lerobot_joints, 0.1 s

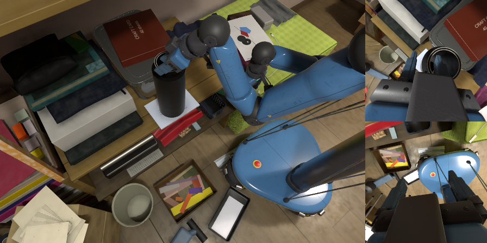R joints -57 18 93 0 -111 57, 330 167 739, 0 0 -100, 0 -100 0, 94. L joints 32 17 134 -4 -111 1, 475 475 974, 53 40 -75, 58 -81 -2, 40. Torso joints 551. Camera 54 699 1514, 37 -26 -89, -58 -81 0
{"right_j1.pos": -56.9, "right_j2.pos": 18.1, "right_j3.pos": 93.3, "right_j4.pos": 0.0, "right_j5.pos": -111.4, "right_j6.pos": 56.9, "right_grip.pos": 100, "left_j1.pos": 31.7, "left_j2.pos": 17.3, "left_j3.pos": 134.5, "left_j4.pos": -3.6, "left_j5.pos": -110.6, "left_j6.pos": 1.2, "left_grip.pos": 42, "t1.pos": 551.0}

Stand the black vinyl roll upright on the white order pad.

{"right_j1.pos": -56.9, "right_j2.pos": 18.1, "right_j3.pos": 93.3, "right_j4.pos": 0.0, "right_j5.pos": -111.4, "right_j6.pos": 56.9, "right_grip.pos": 100, "left_j1.pos": 37.9, "left_j2.pos": 18.2, "left_j3.pos": 135.5, "left_j4.pos": -0.7, "left_j5.pos": -110.3, "left_j6.pos": -0.4, "left_grip.pos": 42, "t1.pos": 551.0}
